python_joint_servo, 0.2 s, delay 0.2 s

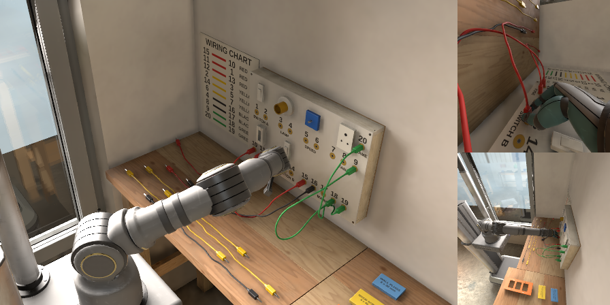R joints 33 64 54 80 2 17 -124, 663 122 130, 70 1 -71, -2 100 0, 1, tips 16 30 105, 13 50 106, 5 37 53. Torso joints 574. Base. Camera -183 -691 993, 52 64 -57, 78 -63 0
arm.servo_j([0.570, 1.122, 0.951, 1.396, 0.029, 0.300, -2.162])
arm.gripper.move(0.001)
arm.move_thumb(0.016, 0.030, 0.105)
arm.move_index(0.013, 0.050, 0.106)
arm.move_middle(0.005, 0.037, 0.053)
torso.move(0.574)
base.move(0.000, 0.000, 0.000)

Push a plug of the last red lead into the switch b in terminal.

arm.servo_j([0.605, 1.103, 0.967, 1.468, 0.030, 0.265, -2.165])
arm.gripper.move(0.007)
arm.move_thumb(0.017, 0.026, 0.104)
arm.move_index(0.013, 0.055, 0.105)
arm.move_middle(0.005, 0.038, 0.053)
